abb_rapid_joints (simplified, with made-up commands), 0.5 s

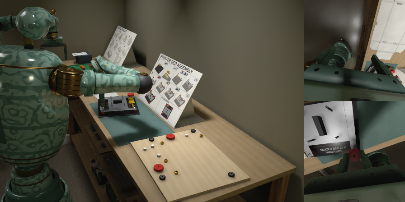R joints 88 35 -82 123 -139 118 -92, 402 -111 75, 0 0 -100, -66 -75 0, 35. L joints 143 55 -118 108 149 -109 135, 463 286 239, 0 0 -100, 78 -62 0, 110. Torso joints 258. Base. Camera -658 -1074 720, 78 48 -41, 53 -85 1
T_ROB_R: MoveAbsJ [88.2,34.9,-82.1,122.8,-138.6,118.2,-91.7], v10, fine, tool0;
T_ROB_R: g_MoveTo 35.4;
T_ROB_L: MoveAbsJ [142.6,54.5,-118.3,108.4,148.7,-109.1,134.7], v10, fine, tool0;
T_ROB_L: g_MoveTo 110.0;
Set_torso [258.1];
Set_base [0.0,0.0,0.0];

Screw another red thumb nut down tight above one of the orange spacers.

T_ROB_R: MoveAbsJ [86.9,34.9,-82.9,122.2,-139.6,116.6,-91.5], v20, fine, tool0;
T_ROB_R: g_MoveTo 0.0;
Set_base [-0.1,-0.2,0.0];
